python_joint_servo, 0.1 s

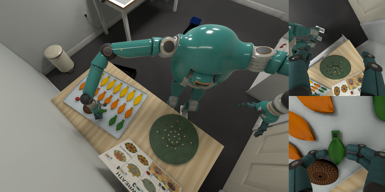R joints 73 93 -89 68 -66 59 141, 422 -634 784, 0 -1 -100, 91 41 0, 43, tips 0 -31 130, 12 29 130, -12 29 130. L joints 120 86 -75 128 -64 93 90, 359 224 1059, 0 1 -100, 93 36 0, 126, tips 0 75 145, 12 -74 147, -12 -74 147. Torso joints 438. Base. Camera 640 -198 1711, -40 -14 -90, -24 97 -5
right.servo_j([1.270, 1.625, -1.560, 1.182, -1.148, 1.023, 2.466])
right.gripper.move(0.043)
right.move_thumb(0.000, -0.031, 0.130)
right.move_index(0.012, 0.029, 0.130)
right.move_middle(-0.012, 0.029, 0.130)
left.servo_j([2.092, 1.504, -1.304, 2.228, -1.109, 1.627, 1.577])
left.gripper.move(0.126)
left.move_thumb(0.000, 0.075, 0.145)
left.move_index(0.012, -0.074, 0.147)
left.move_middle(-0.012, -0.074, 0.147)
torso.move(0.438)
base.move(0.000, 0.000, 0.000)

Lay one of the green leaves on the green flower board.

right.servo_j([1.269, 1.623, -1.561, 1.181, -1.149, 1.023, 2.466])
right.gripper.move(0.035)
right.move_thumb(0.000, -0.024, 0.130)
right.move_index(0.012, 0.024, 0.130)
right.move_middle(-0.012, 0.024, 0.130)
left.servo_j([2.092, 1.503, -1.304, 2.227, -1.109, 1.627, 1.578])
